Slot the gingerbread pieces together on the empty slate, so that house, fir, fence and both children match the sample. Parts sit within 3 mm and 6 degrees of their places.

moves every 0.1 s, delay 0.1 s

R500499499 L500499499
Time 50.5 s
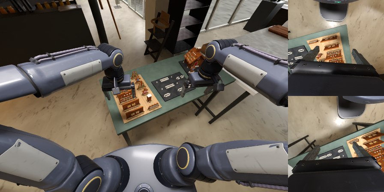C554 R557607331500600500401500488110e571533255 L467610329500600500401500488110e426532265

B501496501
B503484503
L501500499 B506469506
B508456509
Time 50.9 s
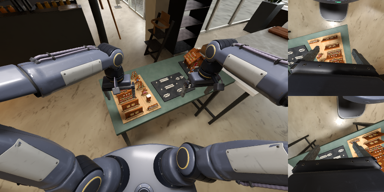C554 R558606331500600500401500488110e571533255 L468610329500600500401500488110e426532266

B510446510
B511442511
B511444511
B510451510
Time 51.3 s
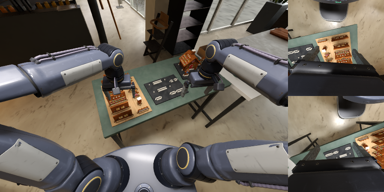C554 R558607331500600500401500488110e567533254 L467610329500600500401500488110e423532265

R497499498 B508462507
B505476505
B502489502
B504491502
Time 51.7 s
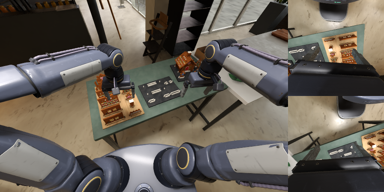C554 R557607330500600500401500488110e569533254 L467610329500600500401500488110e424532265

B511484503
B518472505
B525462506
B530454508
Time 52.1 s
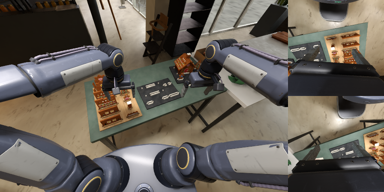C554 R558606331500600500401500488110e570533254 L468610329500600500401500488110e425532265

B533449509
B534446510
B535445510
B534448509
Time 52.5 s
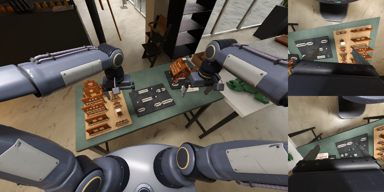C554 R557607331500600500401500488110e568533253 L467610329500600500401500488110e423532264

B532451508
B528457508
B522466506
B515476504
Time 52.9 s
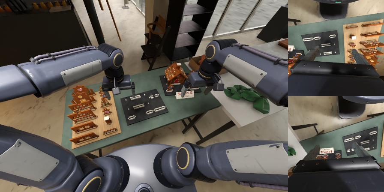C554 R557607330500600500401500488110e568533253 L467610329500600500401500488110e423532264

B509486503
hold
hold
hold
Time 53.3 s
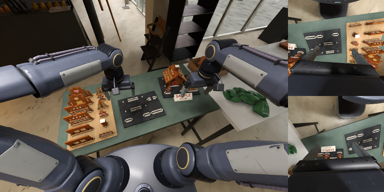C554 R557607330500600500401500488110e570533254 L467610328500600500401500488110e425532265

hold
hold
hold
hold
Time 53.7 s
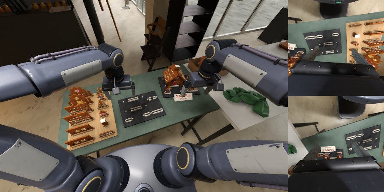C554 R557607331500600500401500488110e571533255 L467610329500600500401500488110e426532265

R504499494 L500495499500498500460
R510499489 L499490499500496500460
R519499480 L498486499500493500460
R527499473 L494484500500490500500
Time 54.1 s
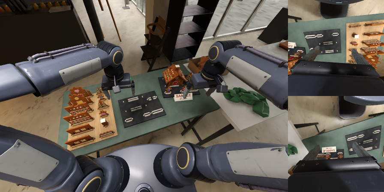C554 R560607328500600500401500488110e570533253 L467608329500600500401500484102e426532265

R535500465 L485488503500486500460
R538500463 L475496507500484500460
R535499466 L468502510500482500460
R530499470 L465506511500481500500
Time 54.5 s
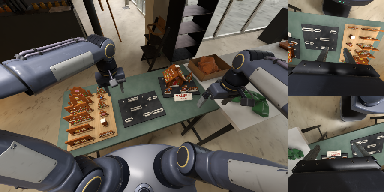C554 R575607314499600500401500488110e565534240 L460604331500600500407500464044e424532264

R524499476 L461509512501481500500
R518499482 L460510512501482500500
R512500488 L460510513500481500500
R507500492 L461511513500481500500
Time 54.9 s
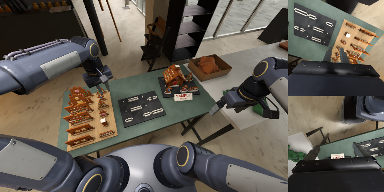C554 R585607305500600500401500488110e562535232 L444608337500600500420501440026e422532263

R503500496 L462511512500482501500
R501499498 L461510512500482501500
L461510512500481500500
L460510513501481500500
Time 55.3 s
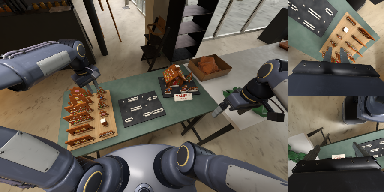C554 R586607304500600500401500488110e561535231 L427613342500600499440500420026e421533267

L461510512501481500500
L461511512500481500500
L461510512500481501500
L461510513500482501500
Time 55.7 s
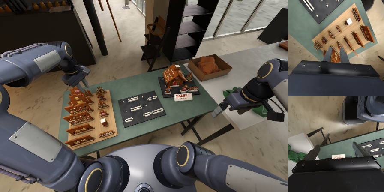C554 R586607304500600500401500488110e561535231 L411617348501600500464500407026e419535272

L461510513500481500500
L460511512501481500500
L461511512501481500500
L462511511500482500500
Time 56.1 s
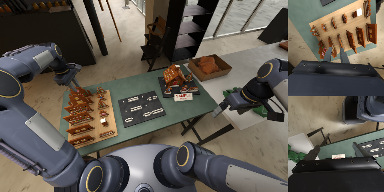C554 R586607304500600500401500488110e561535231 L394622353500600500491500400026e417539281

L464513511500482501500
L468514510501482501500
L476516507501483500500
L485518504500486500500
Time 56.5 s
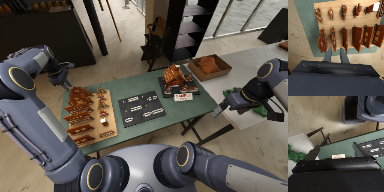C554 R586607304500600500401500488110e561535231 L380628358500600500518500402026e414546290

L493519502500490501500
L498519500501492501500
L501514499
L501509498
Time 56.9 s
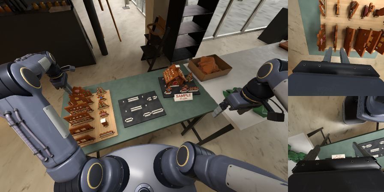C554 R586607304500600500401500488110e561535231 L377636359500600500532500405026e413550294

L500504499500500500500
L500501499
hold
hold
hold
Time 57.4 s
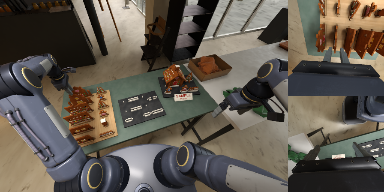C554 R586607304500600500401500488110e561535231 L377638359500600500532500405026e412550295

hold
hold
R501499498 L501498499
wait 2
R500500499
hold
L500501499
L499505499
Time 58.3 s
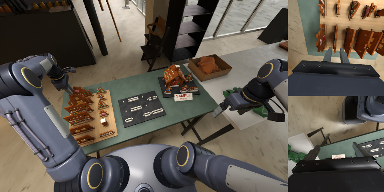C554 R586607304500600500401500488110e561535231 L377638359500600500532500405026e413550295

L499511499
L499518500
L499521500
L499520500
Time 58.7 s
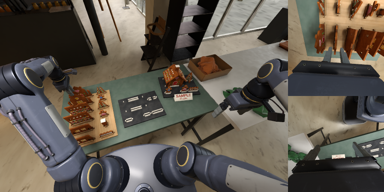C554 R586607304500600500401500488110e561535231 L377643359500600500532500405026e412551296

L500516499
L501510499500500500500
L501505499500500500474
hold
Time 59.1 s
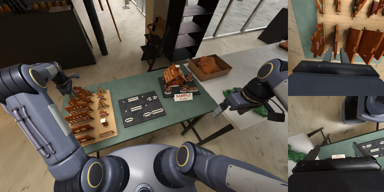C554 R586607304500600500401500488110e561535231 L377650359500600500532500405026e411554299

hold
hold
hold
hold
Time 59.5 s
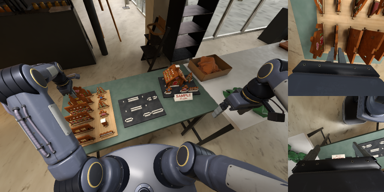C554 R586607304500600500401500488110e561535231 L377650359500600500532500405008e411554299

hold
hold
L500493499
L500485500
L500471500
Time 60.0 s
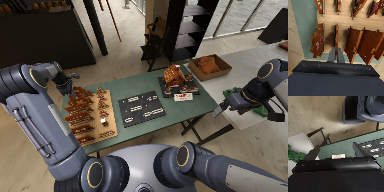C554 R586607304500600500401500488110e561535231 L377649359500600500532500405007e411554299

L501459499
L504453499
L511453500
L528464503
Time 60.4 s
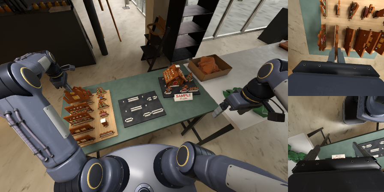C554 R586607304500600500401500488110e561535231 L378632359500600500532500405007e413549294

L545476506
L556488507
L556494507
L556499507
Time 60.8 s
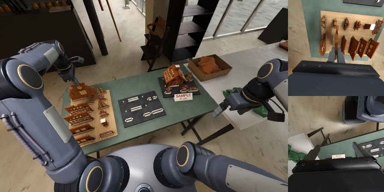C554 R586607304500600500401500488110e561535231 L397623362500600500532500405007e420544291

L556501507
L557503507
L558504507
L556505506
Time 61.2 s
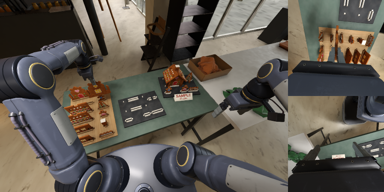C554 R586607304500600500401500488110e561535231 L420624366500600500532500405007e429542291

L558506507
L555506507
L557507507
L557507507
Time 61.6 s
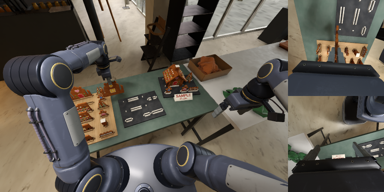C554 R586607304500600500401500488110e561535231 L444627369500600500532500405007e438543294

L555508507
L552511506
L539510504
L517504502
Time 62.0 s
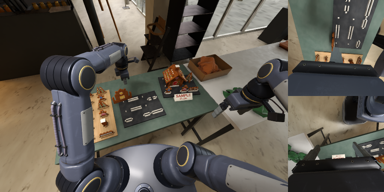C554 R586607304500600500401500488110e561535231 L467632372500600500532500405000e450546299

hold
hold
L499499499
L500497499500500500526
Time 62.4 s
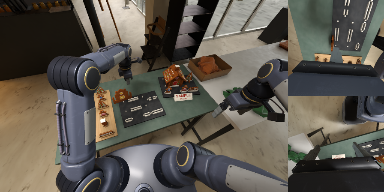C554 R586607304500600500401500488110e561535231 L469632373500600500532500405000e453548300

L500493499
L497487499500499500500
L493483498500498500500
L486486497500497500500
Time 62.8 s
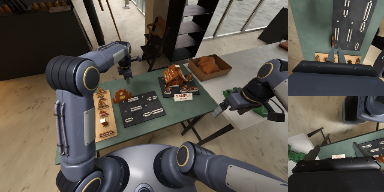C554 R586607304500600500401500488110e561535231 L469629373500600500533500406018e452547300

L474498496500497500500
L466512496500497500500
L470522496500497500500
L480526497501497500500
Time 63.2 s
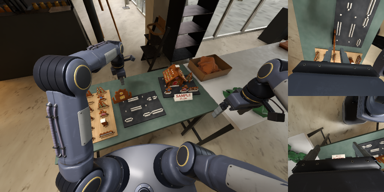C554 R586607304500600500401500488110e561535231 L458630372500600500537500407026e448545298

L490526498
L497521498500499500500
L500514499500499500500
L500508499
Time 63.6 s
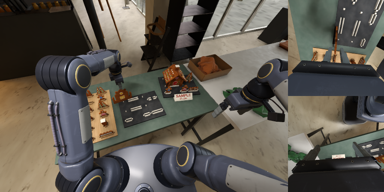C554 R586607304500600500401500488110e561535231 L455640371500600500540500408026e447547300

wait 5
L499499499
hold
hold
L497504498
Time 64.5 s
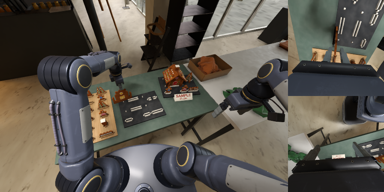C554 R586607304500600500401500488110e561535231 L455641371500600500540500408026e447548301

L495510498
L495517498
L497520499
L499516499
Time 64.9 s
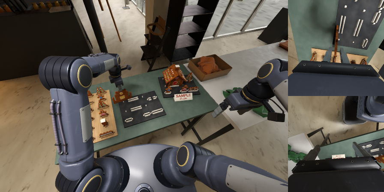C554 R586607304500600500401500488110e561535231 L453645371500600500540500408026e446549302

L500510499500500500474
hold
L500501499
L499500499
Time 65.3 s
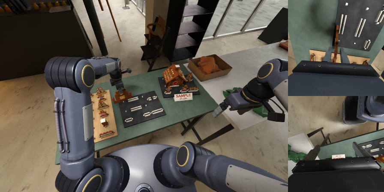C554 R586607304500600500401500488110e561535231 L453650371500600500540500408026e447550304

hold
hold
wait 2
L499495499
L499488499
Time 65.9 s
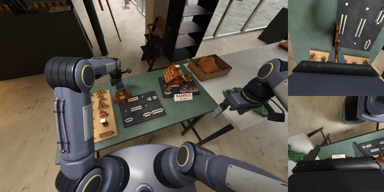C554 R586607304500600500401500488110e561535231 L453650371500600500540500408008e447550304

L500477499
L501469499500501500500
L506468500
L513474501500502500500
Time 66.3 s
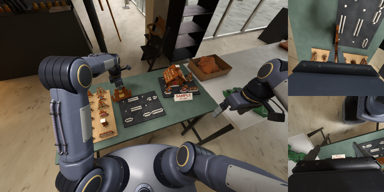C554 R586607304500600500401500488110e561535231 L453642371500600500540500408008e446548301

L527482502500503500500
L538491503500504500500
L540501503500503500500
L534509503500503500500
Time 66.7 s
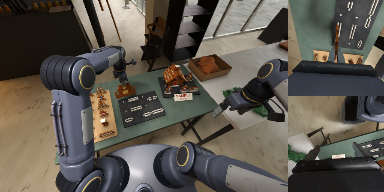C554 R586607304500600500401500488110e561535231 L463635372500600500536500407007e451547300

L520517502
L506521500501502499500
L500518498
L499511498500501500500
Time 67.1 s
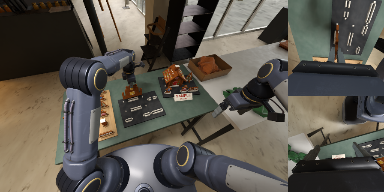C554 R586607304500600500401500488110e561535231 L473641373500600500533500406007e456551303

L499505499
hold
hold
hold
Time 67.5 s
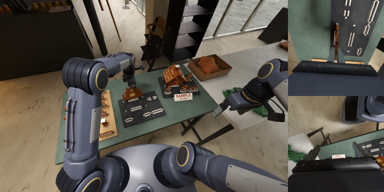C554 R586607304500600500401500488110e561535231 L473645373500600500532500405007e456552304

L500502499
L500506499
L499510499
L499512499
L499510499
